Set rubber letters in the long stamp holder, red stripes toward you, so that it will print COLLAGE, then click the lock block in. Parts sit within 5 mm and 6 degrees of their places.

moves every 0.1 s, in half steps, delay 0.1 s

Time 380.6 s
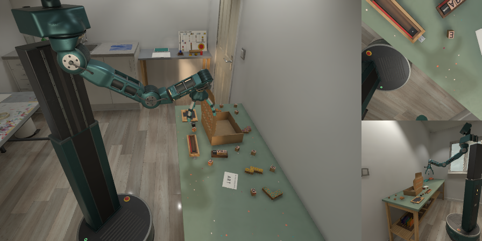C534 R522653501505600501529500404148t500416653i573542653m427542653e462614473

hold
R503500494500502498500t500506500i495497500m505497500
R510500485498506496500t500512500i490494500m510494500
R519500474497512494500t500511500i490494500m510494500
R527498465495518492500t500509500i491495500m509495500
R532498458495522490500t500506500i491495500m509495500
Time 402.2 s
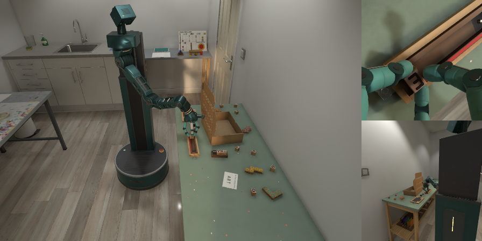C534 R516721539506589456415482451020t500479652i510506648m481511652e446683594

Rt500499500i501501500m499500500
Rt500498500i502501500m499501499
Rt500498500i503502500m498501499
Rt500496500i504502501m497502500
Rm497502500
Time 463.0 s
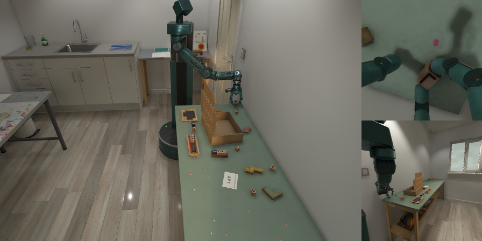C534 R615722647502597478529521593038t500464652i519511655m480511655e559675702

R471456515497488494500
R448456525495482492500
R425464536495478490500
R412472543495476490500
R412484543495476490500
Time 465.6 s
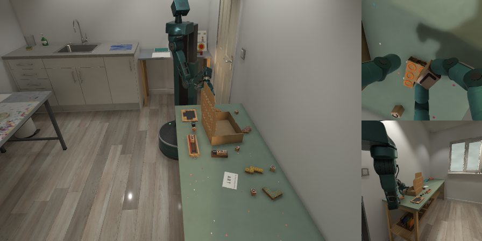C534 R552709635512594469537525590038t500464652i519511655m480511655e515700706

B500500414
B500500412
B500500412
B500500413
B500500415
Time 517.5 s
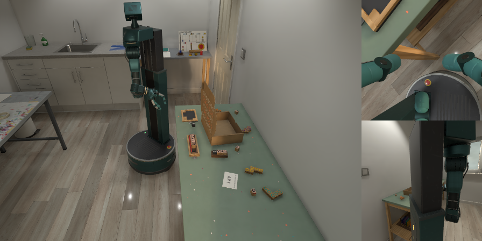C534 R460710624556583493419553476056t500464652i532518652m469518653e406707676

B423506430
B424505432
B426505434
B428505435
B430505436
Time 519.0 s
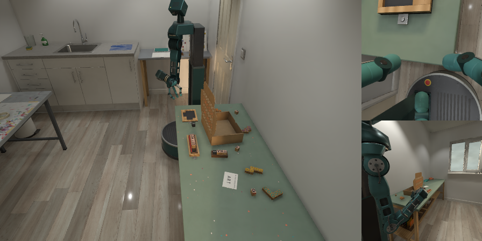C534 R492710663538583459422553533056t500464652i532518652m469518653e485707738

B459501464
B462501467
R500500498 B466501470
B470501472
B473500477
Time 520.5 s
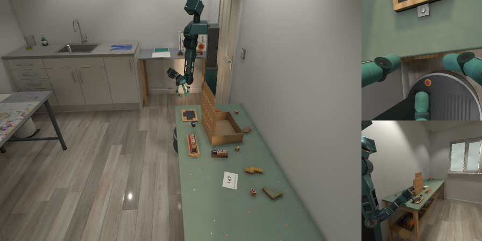C534 R509710669530583452430553548056t500464652i532518652m469518653e518707744

B500500533
B500500540
B500500547
R502500500 B500500554
B500500561
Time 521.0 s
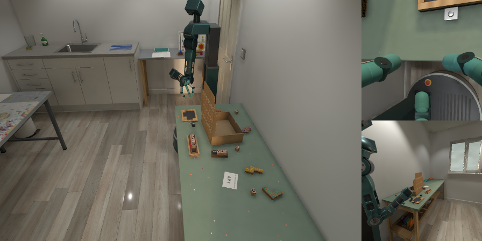C534 R520710665536583457424553538056t500464652i532518652m469518653e519707741

B500500566
B500500571
B500500575
B500500580
B500500584
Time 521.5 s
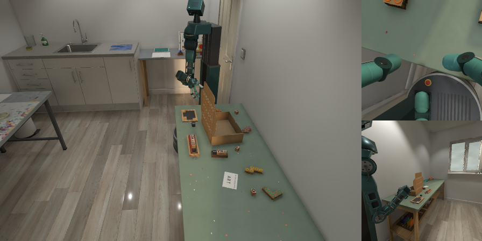C534 R541710661546583467417553518056t500464652i532518652m469518653e521707736

B499500586
B499500588
R502500500 B499500589
B500500589
B500500588
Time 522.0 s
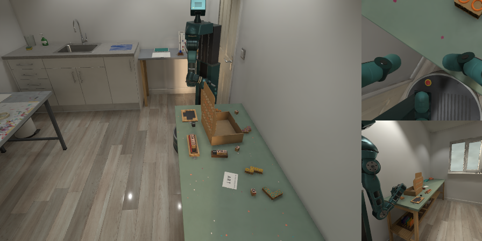C534 R568710665553583482415553492056t500464652i532518652m469518653e526707730

B500500587
B500500585
B500500583
B500500579
B499500575
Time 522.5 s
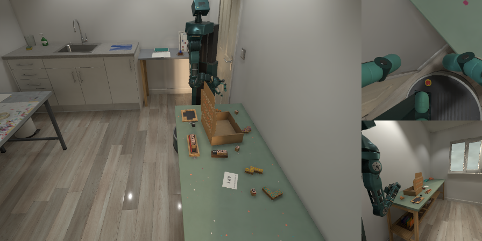C534 R592710676556583499422553466056t500464652i532518652m469518653e532707725

B499500569
R498500500 B500500565
B500500558
B500500552
B500500545
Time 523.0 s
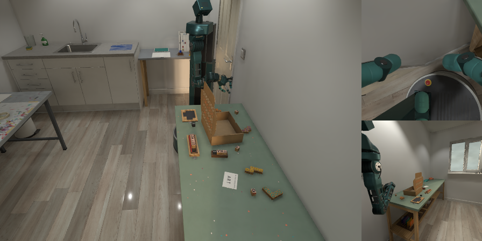C534 R607710690555583512432553449056t500464652i532518652m469518653e538707723

B500500538
B500500530
R500500498 B499500522
B500500515
hold
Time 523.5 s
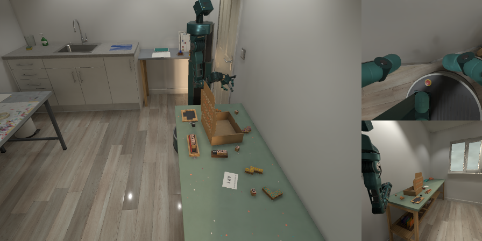C534 R613711697553583519438553442056t500464652i532518652m469518653e541707723

hold
hold
R498502484 B500500500
R495504468502500500500
R488508445504502500500
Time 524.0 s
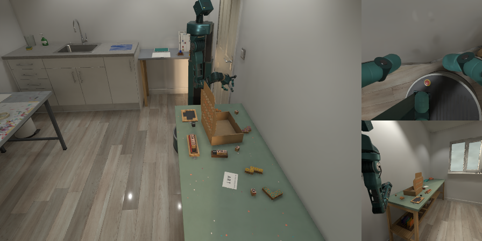C534 R614711696553583519439553441056t500464652i532518652m469518653e542707722

R484510427504502502500
R480508408506504501500
R479506396506504501500
R482502389506504501500
R486500389506504501500
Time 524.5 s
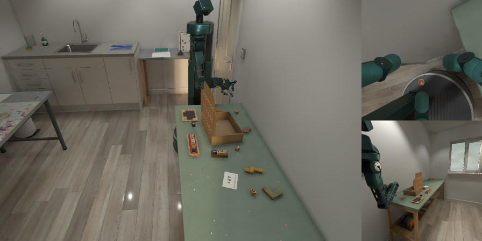C534 R609713674553582522437556446056t500464652i532518652m469518653e545705709

R490496388506504501500
R492494388506504501500
R498490388504504502500
R503490389504504502500
R507490391504504502500
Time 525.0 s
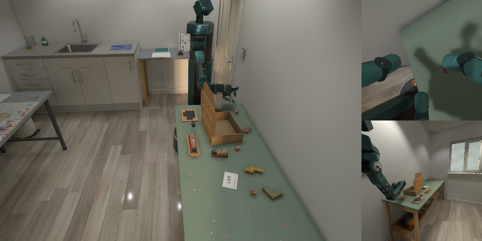C534 R607711646554580526435559451056t500464652i532518652m469518653e549695686

R511492392504504502500
R512494402504504502500
R512498418
R510502441502504500500
R506504461
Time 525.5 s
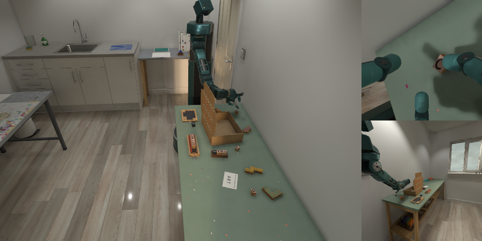C534 R610709621554580528434560455056t500464652i532518652m469518653e552675663

R502504482
R501502494
hold
hold
R507508511497500506500
R512514521495502511500
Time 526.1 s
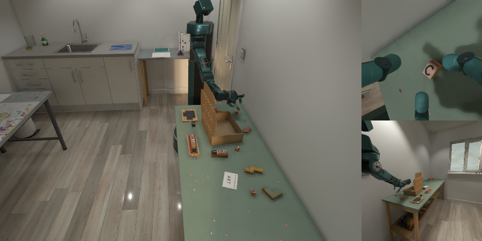C534 R610710617554579527434560456056t500464652i532518652m469518653e553667658

R515520525492502517500
R512522521488502519500
R512532515488502519500
R507540511492502515500
R505538506
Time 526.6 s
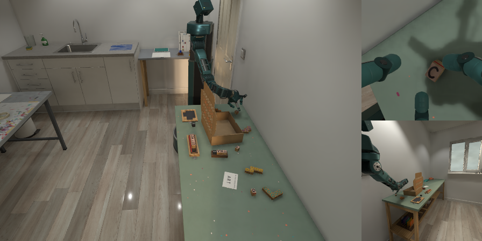C534 R613716622543588520425547453056t500464652i532518652m469518653e556676665

R502530502498500502500
R500520500
R500512500
R500506500
hold
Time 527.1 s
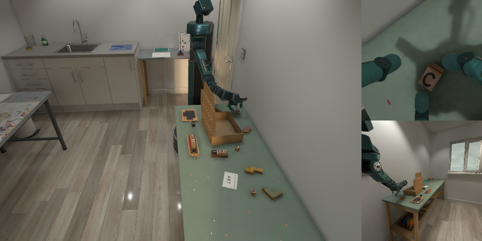C534 R614723623540590518424543452056t500464652i532518652m469518653e557678667

hold
Ri494497501m506496500
Ri496497501m505497501
Ri495497501
Ri495497501m505497501
Rm505497501
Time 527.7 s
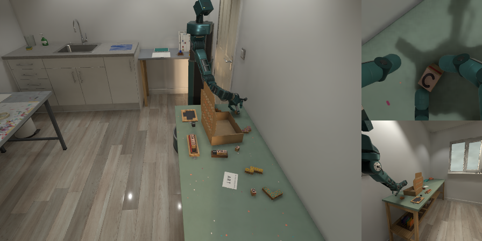C534 R614723623540590518424543452049t500464652i527516653m473515653e557677667

Ri495497501
Ri495497500m505497500
Ri494497500m506496500
Ri494496499m506496499
Ri494496499m507496499
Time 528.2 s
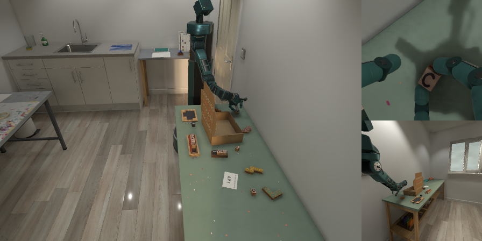C534 R614723623540590518424543452039t500464652i521512654m480512654e557677667

Ri493496499m508496498
hold
Ri493496498
R500496500
R500490500
R502488498496498498500
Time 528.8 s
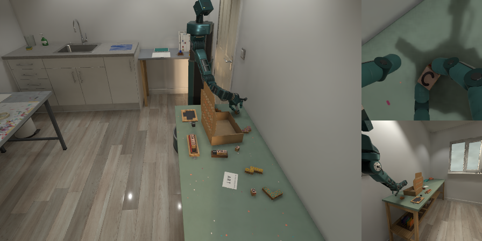C534 R614723623540590518424543452037t500464652i520511656m481511655e557677667

R501490494492494497500
R503494490483490496500
R505498485477486492500
R504504481471484491500
R504506479469482493500
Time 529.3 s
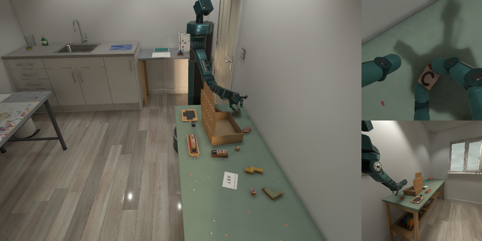C534 R614721620542590511428540443037t500464652i520511656m481511655e557678667

R504506479467480493500
R504506479465480494500
R502506482465480496500
R502504482466480498500
R504502481466480498500
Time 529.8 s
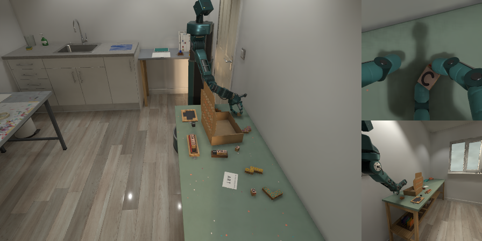C534 R615722615547588492442524422037t500464652i520511656m481511655e557679668

R504502481466480498500
R504500483466480500500
R505500485466482502500
R505498487464482504500
R505496487464482504500
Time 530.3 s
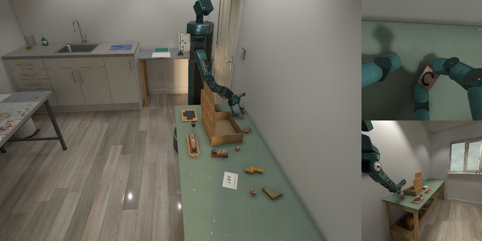C534 R616723610550583474457498410037t500464652i520511656m481511655e558681670

R507494487464480506500
R507496489467480508500
R507494491467482508500
R505494493467482508500
R506492495467482509500
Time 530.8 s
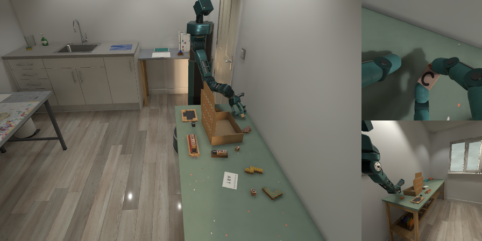C534 R618721606552575459474468409037t500464652i520511656m481511655e559684674

R506490495467482511500
R506492499467482513500
R506492501467482515500
R506490501468484517500
R506490503468484517500
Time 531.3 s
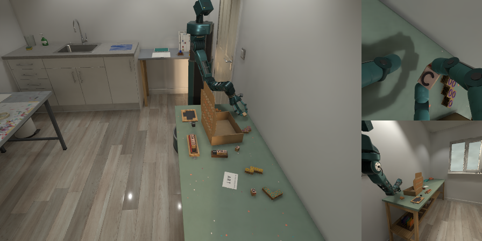C534 R620719605552566446493440420037t500464652i520511656m481511655e561688679

R505492506470484519500
R503492508472482521500
R503492510472484523500
R503492512472484525500
R501494514474484525500
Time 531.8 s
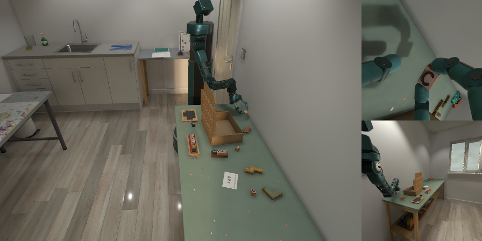C534 R621716606550560437517422439037t500464652i520511656m481511655e563691685

R497492514477484527500
R495494515477484529500
R496494517479482528500
R494496517481482530500
R492496519481484532500
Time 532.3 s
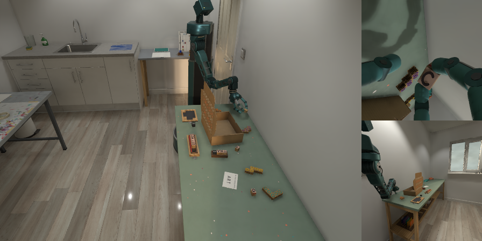C534 R620715610546558432544419461037t500464652i520511656m481511655e565694691

R488496519483484532500
R486496520485484532500
R484496520487482533500
R482496520490482535500
R480498520492482535500
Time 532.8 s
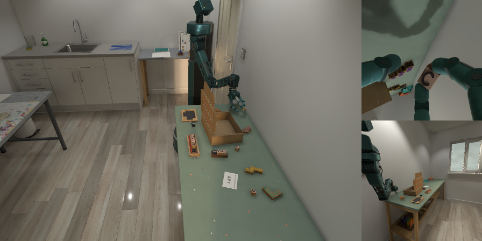C534 R617714615540560431570432481037t500464652i520511656m481511655e567695696

R478498518494484535500
R476496521494482535500
R474496521496482535500
R470496521498482534500
R470496519498482534500
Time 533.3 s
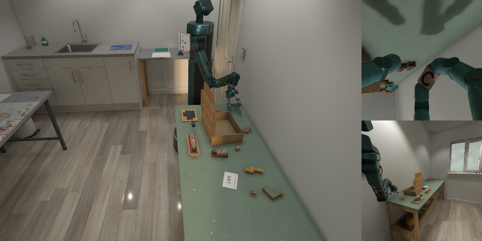C534 R611713620531567433590456497037t500464652i520511656m481511655e567697700

R468494519500480534500
R466494520502480534500
R464494520504480534500
R462494522504480534500
R462490522506478534500
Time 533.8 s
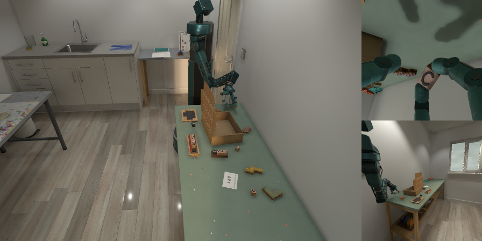C534 R602712625520576438598485514037t500464652i520511656m481511655e566699703

R460490522506478534500
R458490522508478533500
R456490523509480533500
R454488523509480531500
R454486525509478531500
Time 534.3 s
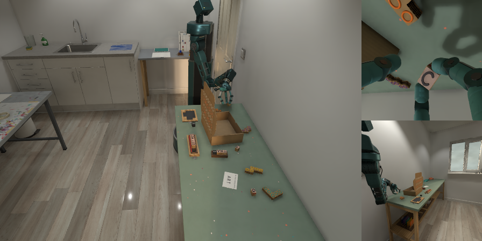C534 R591710631508584446594512533037t500464652i520511656m481511655e563701706

R460486522509480527500
R466488520508484523500
R479494512505490514500
hold
hold
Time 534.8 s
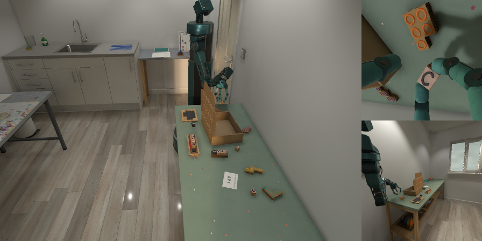C534 R581707637498588453583528548037t500464652i520511656m481511655e560702708

hold
hold
R494496503502496504500
R490494505505494506500
R490494505
R496498502500498502500
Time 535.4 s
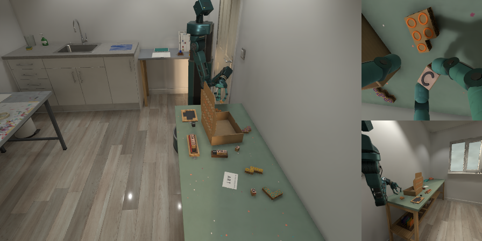C534 R580706638497589454581529551037t500464652i520511656m481511655e560702708

hold
hold
hold
B500500496
B500500489
B500500480
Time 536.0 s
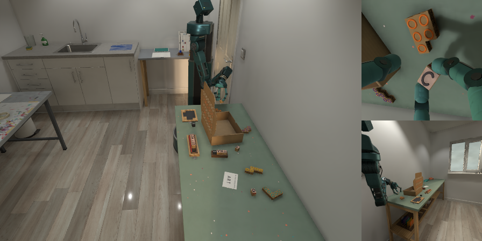C534 R580706638496589454580530551037t500464652i520511656m481511655e559702708

R498500500 B500500472
B500500464
B500500456
R498500498 B500500448
B500500442
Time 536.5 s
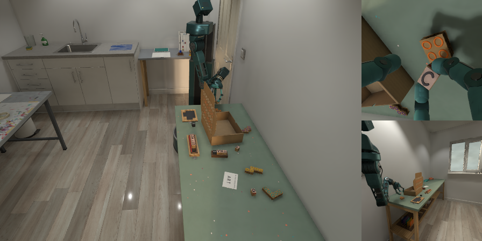C534 R568706634492589455585530543037t500464652i520511656m481511655e555702707

B500500436
B500500431
B500500426
B500500422
B500500418
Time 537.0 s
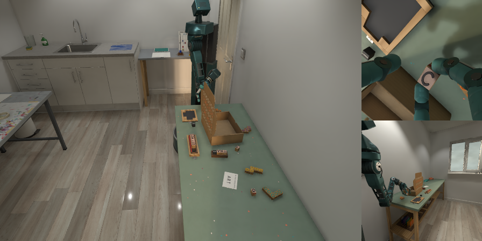C534 R541706632481589458593530522037t500464652i520511656m481511655e545702705

B500500415
B500500413
B500500412
B500500411
R498500502 B500500412
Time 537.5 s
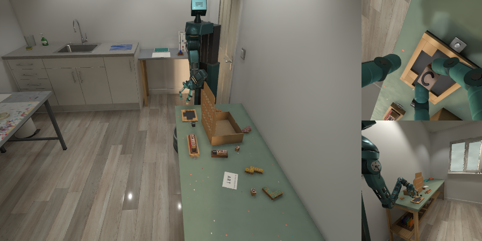C534 R506706638470589465595530493037t500464652i520511656m481511655e532702707

B500500413
B500500415
B500500418
B500500421
B500500426
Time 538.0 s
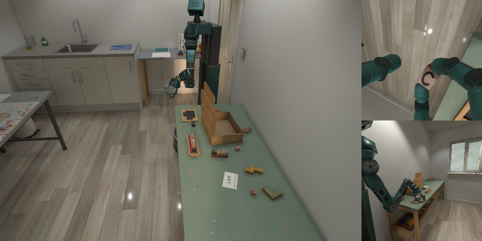C534 R474706655461589476589530464037t500464652i520511656m481511655e520702712

B500500431
R502498498 B500500436
B500500443
B500500450
B500500457
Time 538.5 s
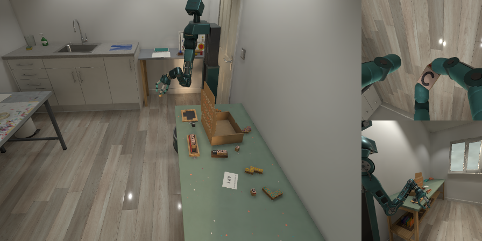C534 R454706674456589486577530444037t500464652i520511656m481511655e512702718

B500500465
B500500473
B500500481
R502500498 B500500489
B501500497
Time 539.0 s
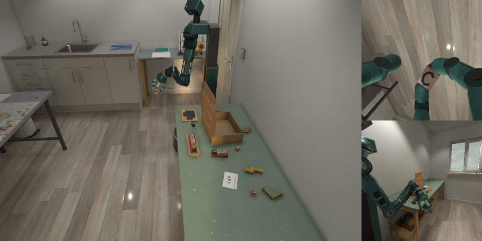C534 R445706685455589492570530435037t500464652i520511656m481511655e508702722

B503500503
B507500507
B512500511
B517500515
B521500519
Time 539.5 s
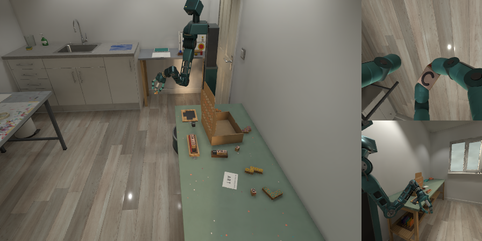C534 R444706684455589491571530436037t500464652i520511656m481511655e506702722

B525501523
B528501527
B533501530
B536501531
B541501536
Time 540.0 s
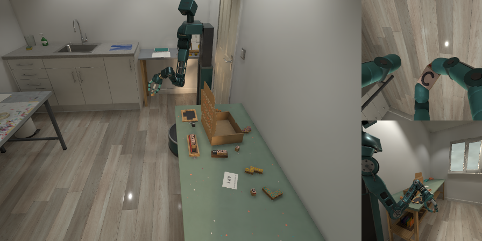C534 R436706675456589488576530442037t500464652i520511656m481511655e495702719

R498502498 B544502540
B548502544
B551502545
B555502547
R500500500 B558503552
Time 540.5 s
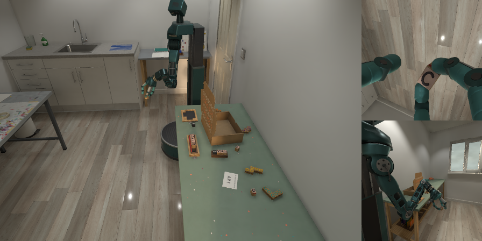C534 R425706660458589481583530454037t500464652i520511656m481511655e477702711

B560503555
B563504556
B566504558
B568504560
B570504561
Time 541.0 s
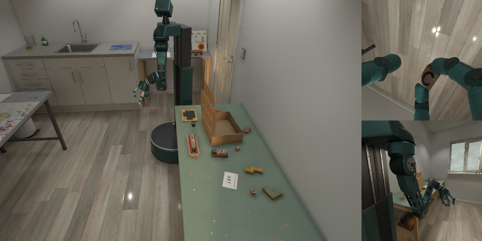C534 R413706636462589473591530471037t500464652i520511656m481511655e454702697

B572505564
B574505566
R502500498 B576505567
B578505567
B578505569
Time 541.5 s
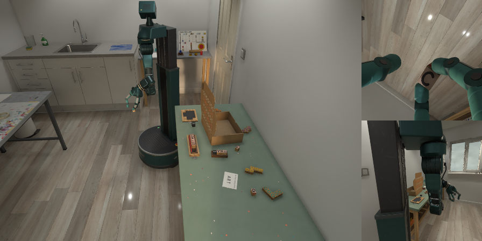C534 R406706606470589465595530493037t500464652i520511656m481511655e431702674

B579506570
B579506571
B580506570
B580506569
B580506570
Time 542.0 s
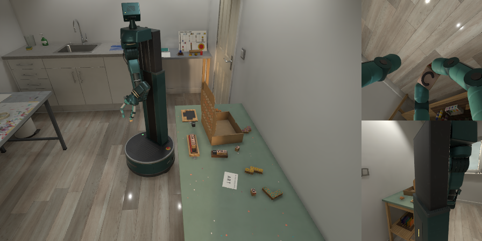C534 R406706572480589459594530517037t500464652i520511656m481511655e413702644

B580506570
B579506569
B579506568
B578505567
B576505565
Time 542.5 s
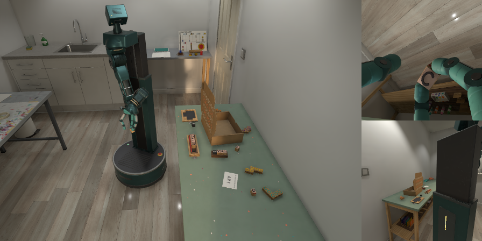C534 R415706538491589455586530541037t500464652i520511656m481511655e403702611

B575505565
B573505564
B571504560
B569504558
B567504557
